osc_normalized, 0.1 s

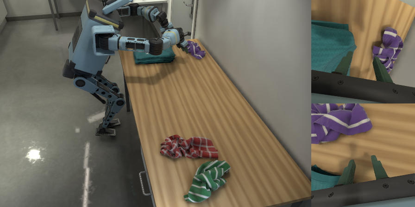R 701 -129 882, 44 14 -88, 31 -95 0, 39. L 649 101 903, 42 -5 -91, 90 -11 42, 50. Base. Camera -41 -1892 1893, 21 74 -64, 96 -27 0

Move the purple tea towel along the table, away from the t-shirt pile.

[0.000, 0.000, 0.000, 0.000, 0.000, 0.000, 0.28, 0.000, 0.000, 0.000, 0.000, 0.000, 0.000, 0.08, 0.108, -0.091, 0.023]
